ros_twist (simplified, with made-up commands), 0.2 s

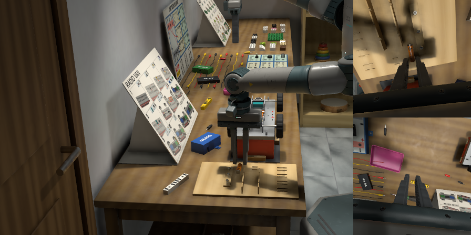R 488 -324 268, 0 0 -100, 35 94 0, 16. L 661 309 35, 0 0 -100, 91 -41 0, 20. Base. Camera 1076 1739 760, -14 -92 -36, -98 18 -6

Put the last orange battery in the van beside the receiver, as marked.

right_twist: {linear: {x: 0.000, y: 0.000, z: 0.000}, angular: {x: 0.00, y: 0.00, z: 0.00}}
right_gripper: {position: 0.016}
left_twist: {linear: {x: 0.001, y: -0.001, z: -0.021}, angular: {x: 0.00, y: 0.00, z: 0.00}}
left_gripper: {position: 0.020}
cmd_vel: {linear: {x: 0.000, y: 0.000}, angular: {z: 0.00}}
